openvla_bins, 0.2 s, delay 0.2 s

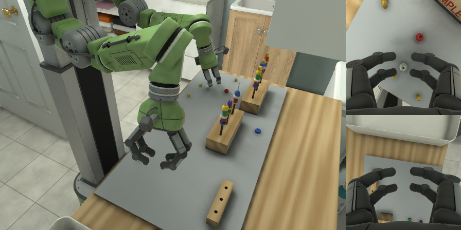R -34 105 560, -11 93 36, -95 -20 23, 24, tips 18 -21 130, 18 20 131, -18 20 130, -18 -20 130. L 171 -145 1104, 29 71 64, 13 64 -76, 26, tips 18 21 131, 18 -21 131, -18 -21 131, -18 21 130. Base. Camera 649, 0 -77 -64

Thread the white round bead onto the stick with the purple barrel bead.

128 128 128 128 128 128 49 128 128 128 128 128 128 128 128 128 128 128 128 128 130 129 128 129 129 52 128 128 128 128 128 128 128 128 128 128 128 128 128 128 128
